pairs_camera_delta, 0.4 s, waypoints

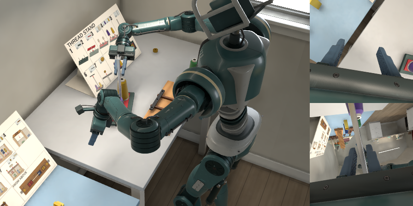R -155 -134 1851, -9 92 -37, 100 7 -6, 21. L -235 121 1611, -35 66 66, 4 -69 72, 67. Base. Camera 1404, 1 -72 -69

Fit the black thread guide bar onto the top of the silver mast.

R: position x=+2 y=-8 z=+4 grip=+6
